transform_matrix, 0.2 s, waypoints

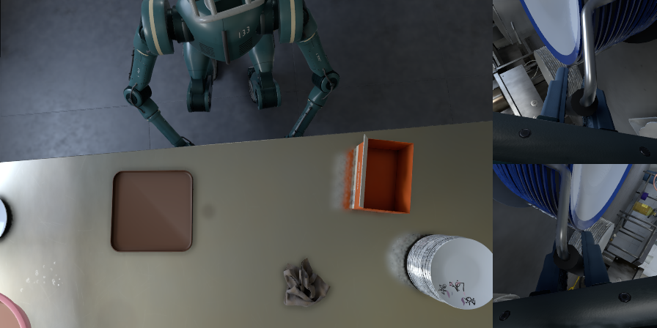R 548 -107 322, 70 53 -48, 2 66 75, 16. L 558 107 320, 70 -54 -46, 0 65 -76, 16. Base. Camera 690 35 2000, -13 0 -99, 9 100 -2
right matrix: -0.715 0.021 0.699 0.548 0.533 0.662 0.526 -0.107 -0.452 0.749 -0.485 0.322; gripper: 0.016
left matrix: -0.709 -0.001 0.705 0.558 -0.535 0.652 -0.537 0.107 -0.459 -0.758 -0.463 0.320; gripper: 0.016
base: 0.000 0.000 0.000

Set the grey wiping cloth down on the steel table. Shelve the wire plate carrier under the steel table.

right matrix: -0.712 -0.009 0.702 0.550 0.528 0.652 0.544 -0.097 -0.463 0.758 -0.459 0.336; gripper: 0.000
left matrix: -0.707 0.002 0.708 0.563 -0.540 0.644 -0.542 0.097 -0.457 -0.765 -0.454 0.332; gripper: 0.000
base: 0.050 -0.002 0.000
